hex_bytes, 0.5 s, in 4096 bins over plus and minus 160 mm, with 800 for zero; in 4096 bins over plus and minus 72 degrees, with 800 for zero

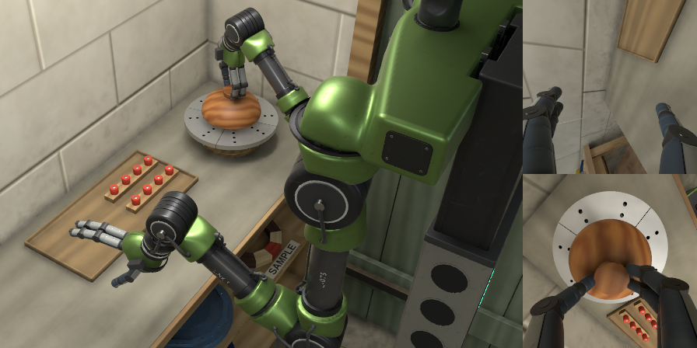R -36 1008 1514, 0 100 0, 44 0 -90, 40, tips 0 -27 144, 12 30 146, -12 29 146. L -278 1000 889, -84 46 28, 44 89 -15, 126, tips 0 75 145, 12 -74 147, -12 -74 147. Base. Camera 1180, 3 65 76, 100 -4 0

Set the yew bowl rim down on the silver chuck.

7FC7FC8B2800800800CD7800800800800800800800800800800800800800800800000800800800800800800800800800800800800
